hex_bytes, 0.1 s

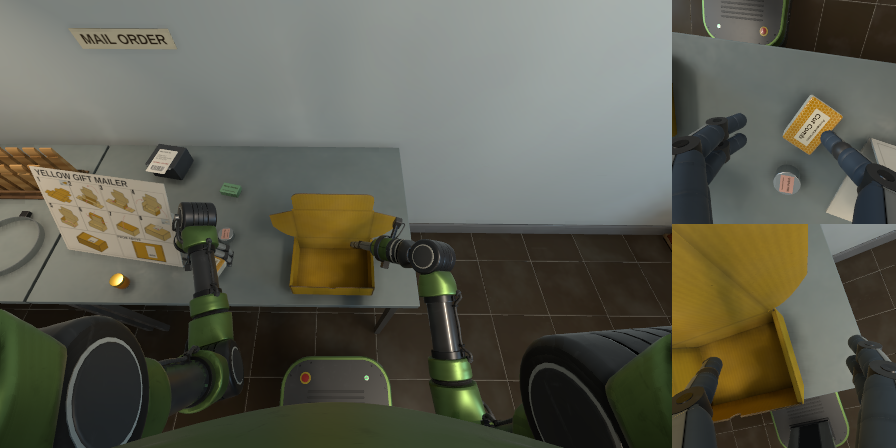R 124 763 349, -5 92 39, 96 15 -22, 126, tips 0 -75 145, 12 74 147, -12 74 147. L -371 825 343, 13 99 -6, -99 13 -5, 77, tips 0 48 146, 12 -47 147, -12 -47 147. Base. Head 0 60. Camera 924, 0 87 50, 100 0 0

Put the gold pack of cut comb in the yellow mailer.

8008008008008008000008008008008008008008008008007EE8557E97868AF912621800800800800800800800800800800800800800800
